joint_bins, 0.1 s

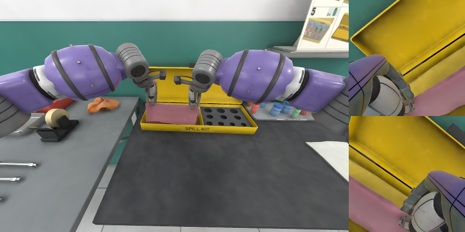R joints 126 31 -89 92 -121 77 -113, 637 -80 128, 2 0 -100, 100 -5 2, 1, tips 16 41 122, 21 58 125, 4 58 124, -12 53 122. L joints 125 33 -85 90 -119 74 -123, 646 94 142, 2 0 -100, -100 5 -2, 1, tips 17 -41 122, 21 -57 125, 4 -57 125, -13 -53 122. Torso joints 341. Base. Head 0 38. Camera 197 0 414, 79 0 -62, 0 -100 0

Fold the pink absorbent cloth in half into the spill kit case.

126 129 127 128 126 126 129 0 128 128 128 128 128 128 128 128 128 128 128 128 126 128 127 128 126 126 129 0 128 128 128 128 128 128 128 128 128 128 128 128 128 128 128 128 128 128
